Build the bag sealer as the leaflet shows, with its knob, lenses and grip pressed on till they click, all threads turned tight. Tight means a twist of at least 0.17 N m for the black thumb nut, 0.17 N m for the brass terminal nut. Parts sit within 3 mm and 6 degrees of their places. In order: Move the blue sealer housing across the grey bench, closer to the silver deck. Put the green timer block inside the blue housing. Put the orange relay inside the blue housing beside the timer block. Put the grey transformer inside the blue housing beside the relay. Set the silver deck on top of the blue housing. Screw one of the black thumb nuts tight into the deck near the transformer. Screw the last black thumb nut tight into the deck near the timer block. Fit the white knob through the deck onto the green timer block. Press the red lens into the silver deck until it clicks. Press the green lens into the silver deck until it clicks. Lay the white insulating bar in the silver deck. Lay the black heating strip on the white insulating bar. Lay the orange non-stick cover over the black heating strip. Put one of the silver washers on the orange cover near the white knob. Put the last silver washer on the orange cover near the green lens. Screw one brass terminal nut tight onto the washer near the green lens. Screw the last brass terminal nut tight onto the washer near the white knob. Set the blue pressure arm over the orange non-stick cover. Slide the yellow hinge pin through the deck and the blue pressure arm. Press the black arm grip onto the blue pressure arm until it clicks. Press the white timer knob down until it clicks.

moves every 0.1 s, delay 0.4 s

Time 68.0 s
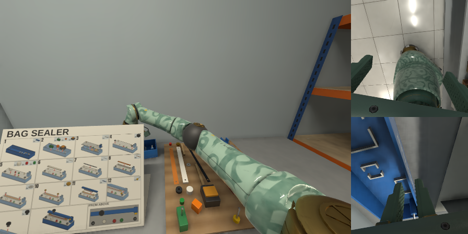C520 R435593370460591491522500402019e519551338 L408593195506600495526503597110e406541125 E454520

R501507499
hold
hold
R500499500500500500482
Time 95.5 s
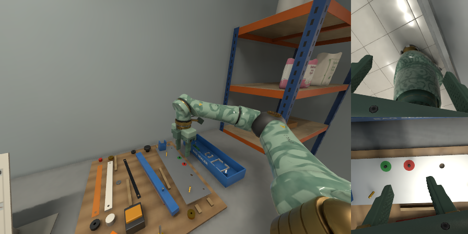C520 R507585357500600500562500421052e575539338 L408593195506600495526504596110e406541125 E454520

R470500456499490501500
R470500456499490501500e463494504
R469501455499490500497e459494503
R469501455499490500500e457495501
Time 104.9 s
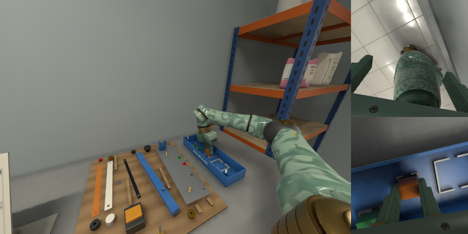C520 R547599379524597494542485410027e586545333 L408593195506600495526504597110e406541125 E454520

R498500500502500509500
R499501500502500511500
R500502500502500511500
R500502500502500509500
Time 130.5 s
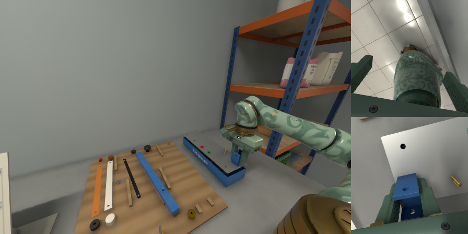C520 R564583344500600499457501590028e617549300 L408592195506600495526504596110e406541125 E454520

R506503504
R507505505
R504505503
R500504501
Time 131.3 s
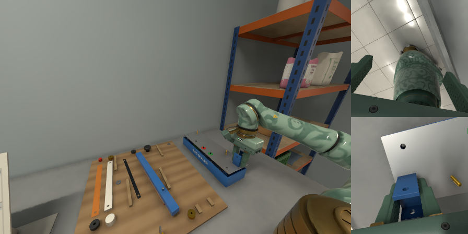C520 R566587345499600500458500591028e618550298 L408592195506600495526504596110e406541125 E454520

R500500500
hold
hold
hold
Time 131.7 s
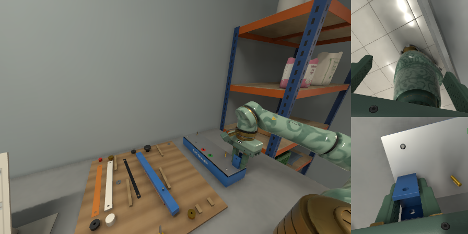C520 R566589345500600499457501590028e618550298 L408592195506600495526504596110e406541125 E454520

hold
R500497501
R499497501
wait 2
R500501501
R500503501
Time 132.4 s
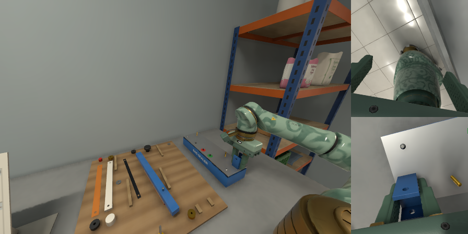C520 R566589345500600499457501590028e618550299 L408592195506600495526504596110e406541125 E454520

R500503501
R500504501501500500510
R500502500501500500508
hold
R500500500
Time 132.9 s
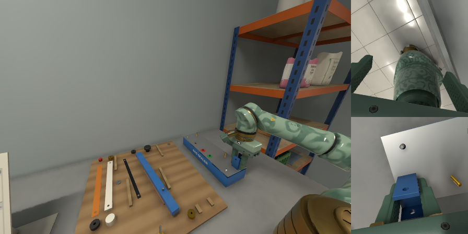C520 R566590345500600499457501590028e618550298 L408592195506600495526504596110e406541125 E454520

R500498500
R500490499
R500481499
R500471499e497494506
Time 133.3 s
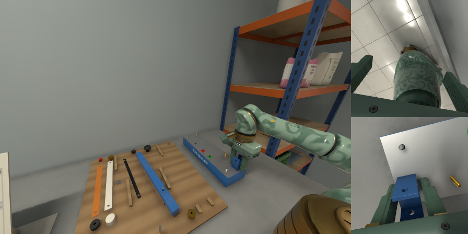C520 R566591345500600500457500590036e618550298 L408592195506600495526504596110e406541125 E454520

R500466499
R500471499499500500500
R500480500e499487503
R500489500e500491501
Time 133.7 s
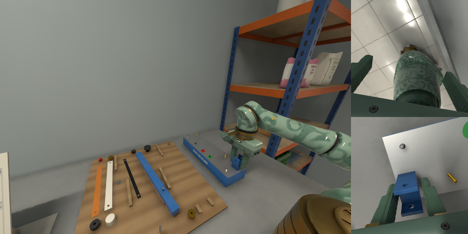C520 R566585345500600500457500590036e617548300 L408592195506600495526504597110e406541125 E454520

Re500496500
hold
hold
B500500501
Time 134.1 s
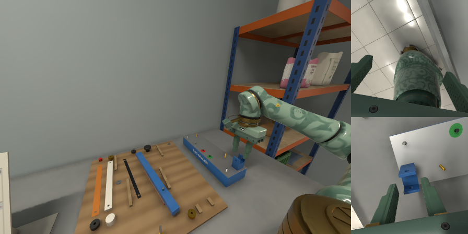C520 R566574346500600500457501590036e617544301 L408593195506600495526504596110e406541125 E454520

B499499509
B497496525
B496493542
B495491554
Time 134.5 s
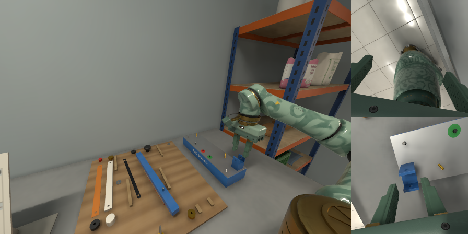C520 R566574346500600499457501590036e616544301 L408592195506600495526504596110e406541125 E454520

B494490562
B493490566
B494490563
B495491555
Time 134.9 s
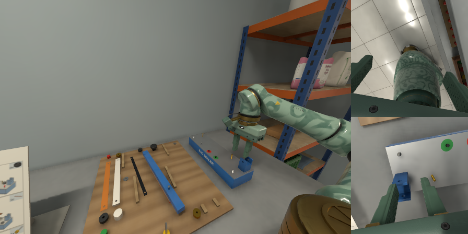C520 R566574346500600499457501590036e615544304 L408592195506600495526504597110e408541123 E454520

B496493542
B497496526
hold
hold
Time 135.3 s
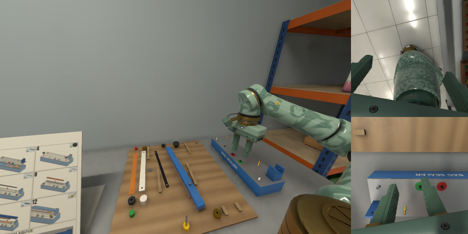C520 R566574346500600499457501590036e615544303 L408593195506600495526503597110e408541123 E454520

hold
hold
hold
R490501497500499500500
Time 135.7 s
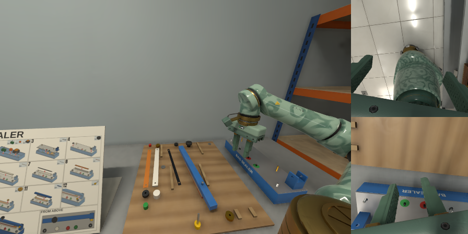C520 R566574346501600499457501590036e616544301 L408592195506600495526503597110e406541125 E454520

R479503495500498500500
R467504492500496500500
R458505489500495500500
R453506488500495500500
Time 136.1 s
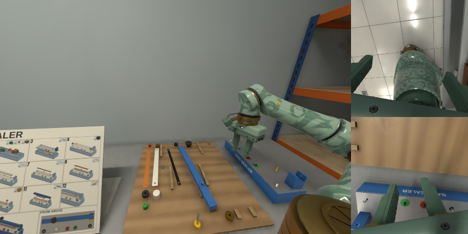C520 R565574346500600499457501590036e616544302 L408592195506600495526503597110e406541125 E454520

R451506488500495500500
R450506487500494501500
R450506487500494501500
R450506487500494501500
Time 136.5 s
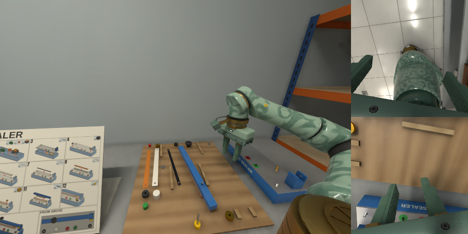C520 R550576342501600500452501588036e609545313 L408592195506600495526504597110e406541125 E454520

R450506488500494501500
R450506488500494501500e456498527
R450506488500495501500e452499524
R450506488500495500500e450500521
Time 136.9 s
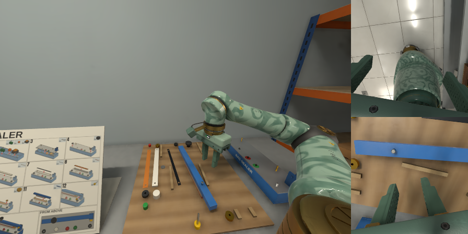C520 R528579337501600500445501583036e594545328 L408592195506600495526504596110e406541125 E454520

R450507488500494500500e447502517
R450507487500494501500
R450507487500494501500
R453509489500495501500
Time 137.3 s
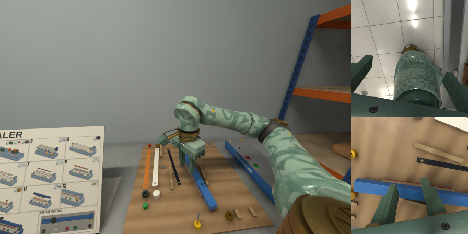C520 R507582332501600500438500578036e573545339 L408592195506600495526504596110e406541125 E454520

R458513490500496501500
R473517493
R488518497500499501500
R497512500
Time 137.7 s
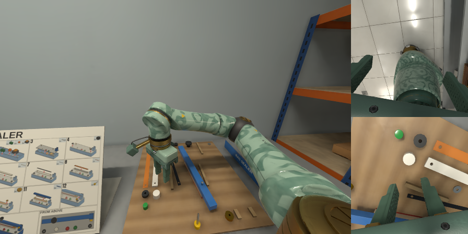C520 R485585327501600500431501572036e550546344 L408593195506600495526504596110e406541125 E454520

hold
R500500500
hold
R500501500
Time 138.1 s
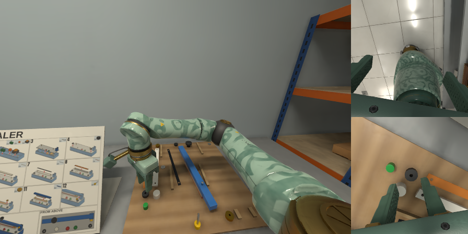C520 R475592325501600500429501570036e543550344 L408593195506600495526504596110e406541125 E454520

R500507501
R500514501
R500518500
R500518500
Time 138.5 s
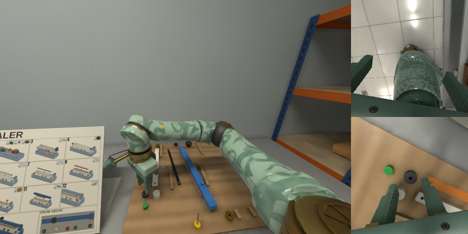C520 R475593325500600500429500570036e543551344 L408593195506600495526504597110e406541125 E454520

R500515500
R500510500
hold
hold
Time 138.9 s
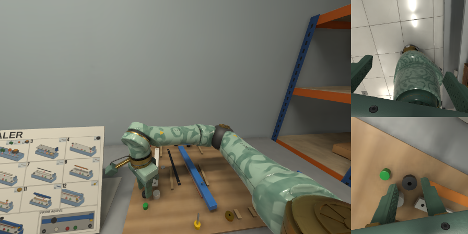C520 R475600325500600500429500570036e544554343 L408593195506600495526504596110e406541125 E454520

R500500500500500500464
R500500500
hold
hold
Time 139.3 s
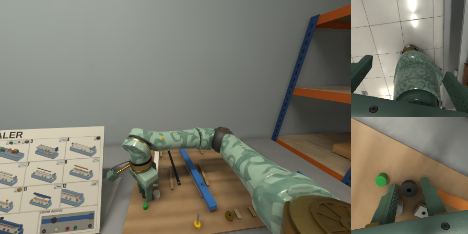C520 R475603325500600500429500570036e544556343 L408593195506600495526504597110e406541125 E454520

R501499499
R501494499
R500488500
R500481500
R500475500
R501471499
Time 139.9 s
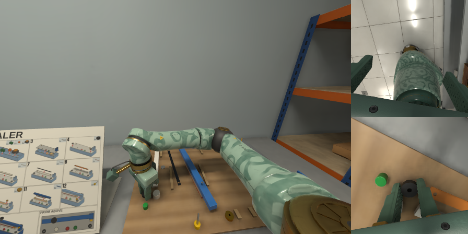C520 R475603325500600500429500570024e544556343 L408593195506600495526504596110e406541125 E454520

R501471499
R500477500
R500485500
R501492499
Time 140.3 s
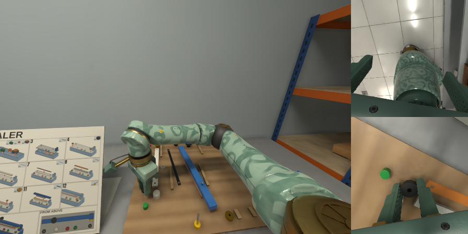C520 R475594325500600500429500570024e543550344 L408593195506600495526504597110e406541125 E454520

hold
hold
R500500500
hold
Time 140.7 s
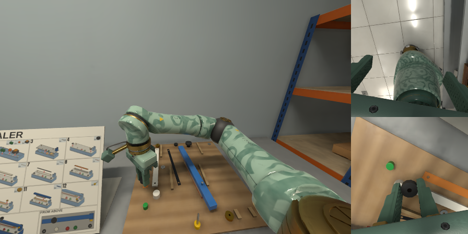C520 R475585325500600500429500570024e542546344 L408593195506600495526504596110e406541125 E454520

hold
R512499500500502500500
R525497500500505500500
R539495500500509500500
R548494500500511500500
R554494500500512500500
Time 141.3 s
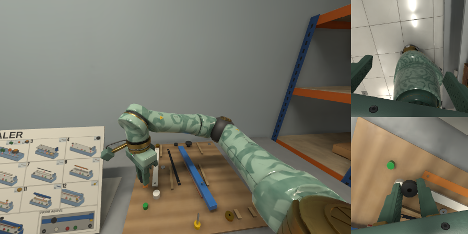C520 R475585325500600500429500571024e544546344 L408593195506600495526504597110e406541125 E454520

R556494499500512499500
R556493499499512499500
R556493500499512499500
R557494500500513499500
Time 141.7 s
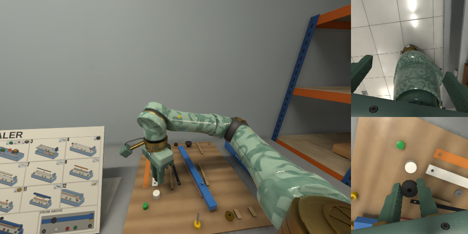C520 R493583325499600500439499580024e564546342 L408593195506600495526503597110e406541125 E454520

R557494500500513499500
R556493500500512500500
R556493500500512500500
R557493500500513499500e546501446
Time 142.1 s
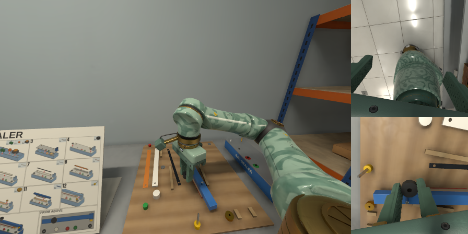C520 R517581324500600500455500589024e589545332 L408593195506600495526503597110e406541125 E454520

R557493499500513499500e539502443
R556494499500512499500e533499440
R557495500500512499500e527497438
R557497500500512500500
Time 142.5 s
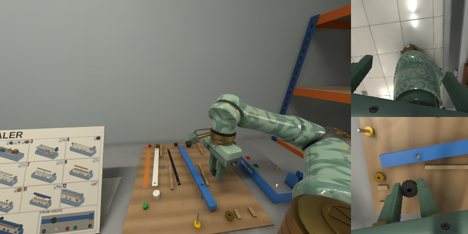C520 R541578324499600500473500596024e611544310 L408593195506600495526503597110e406541125 E454520

R556499500500511500500
R551509500500509499500
R543519501500507499500
R527523501500504499500
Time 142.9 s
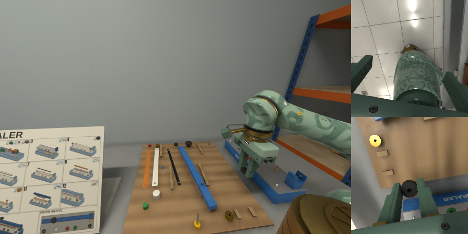C520 R565575324500600500491500600024e623544283 L408592195506600495526503597110e406541125 E454520

R511522500e501512490
R503514500
hold
R500500500
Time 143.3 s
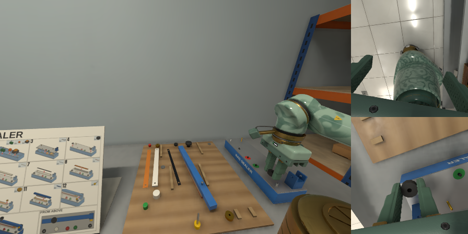C520 R585581323499600500503500600024e625544266 L408592195506600495526503597110e406541125 E454520

hold
R501500500
R507501500
R512503500
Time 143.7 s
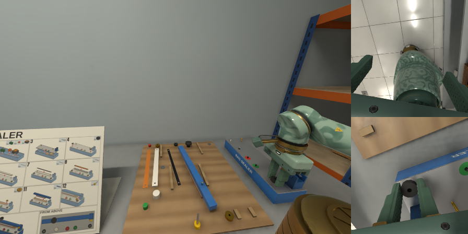C520 R586586323500600500503500600024e625547265 L408593195506600495526504597110e406541125 E454520

R509504500
R503505500
R500505500
R500505500
R501505500
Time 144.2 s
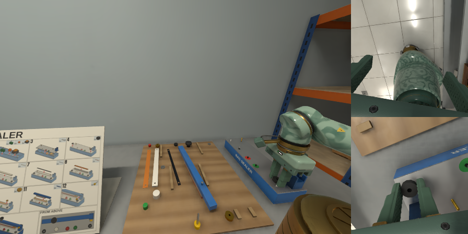C520 R589587323500600500503500600024e625547263 L408593195506600495526503596110e406541125 E454520

R501505500
R500503500
hold
hold
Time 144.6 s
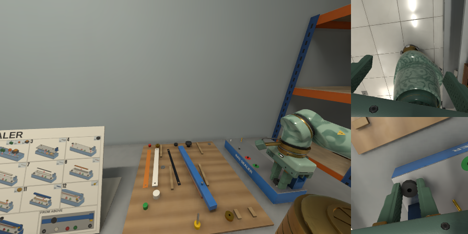C520 R589589323500600500503500600024e625548263 L408593195506600495526503596110e406541125 E454520

R500502500500518500500
R500502500500536500500e500515501
R500502500500543500500
R500502500500544500500
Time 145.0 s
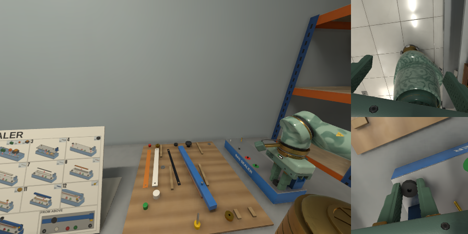C520 R589590323500600500503500600024e625548263 L408593195506600495526503597110e406541126 E454520

R500502500500544500500e499516504
R500502500500540500500
R500502500500525501500
R500502500500510500500
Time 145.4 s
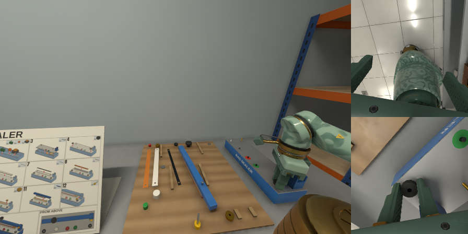C520 R589590323500600500558500581024e625553264 L408592195506600495526503597110e406541125 E454520

hold
hold
R500502500500500500510
R500502500500500500508
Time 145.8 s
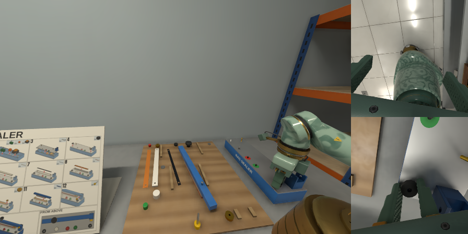C520 R589590324500600500585500553024e625557265 L408593195506600495526503597110e406541125 E454520

hold
hold
R500499499500496500500
R501499500500477500500
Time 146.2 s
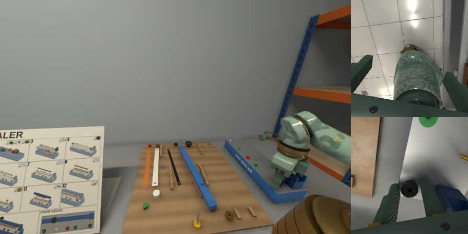C520 R589590323500600500585500553032e625557265 L408593195506600495526504596110e406541125 E454520

R501499500500457500500e501488497
R500500499501448500500
R500500499501447500500
R500500500500446500500e501483496
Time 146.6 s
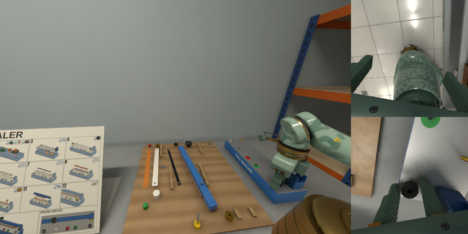C520 R589590323500600500576500565032e625555264 L408592195506600495526504596110e406541125 E454520

R500500500500446500500
R500500500500446500500e500485497
R500499500501446500500
R500499500501446500500
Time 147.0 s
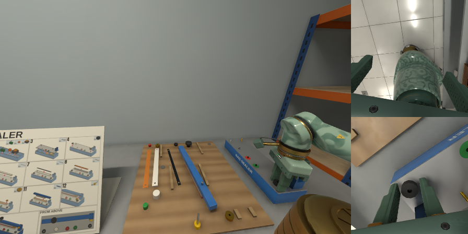C520 R589590323500600500507500600032e625549263 L408593195506600495526504597110e406541125 E454520

R500500500501446500500e498485498
R500500500500446500500
R501500500500446500500e498487498
R501499499501446500500
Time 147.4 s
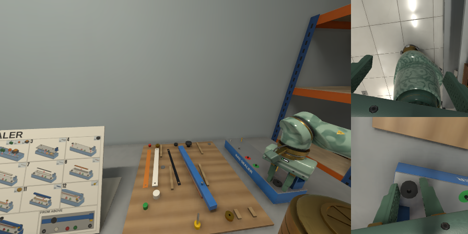C520 R589590323500600500432500574032e625541261 L408593195506600495526504596110e406541125 E454520

R500499500501446500500e498488498
R500500500501446499500
R500500500500447500500e498489500
R500500499500447500500
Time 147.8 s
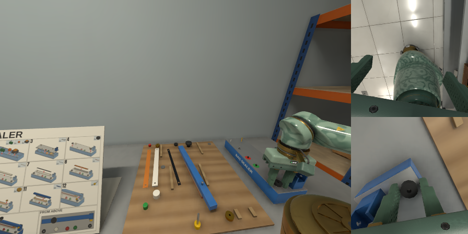C520 R589590323500600500400500501032e624535260 L408592195506600495526504597110e406541125 E454520

R500500500500446500500e498489499
R501500500501446500500e498493500
R500499500501446500500e500498499
R500499499500446500500e500500500
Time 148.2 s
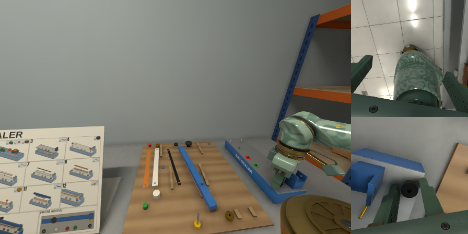C520 R589590323500600500430500428032e623529260 L408592195506600495526504597110e406541125 E454520

R500500500500449499500e500501501
R500500500500468500500
R501500500500489500500
hold
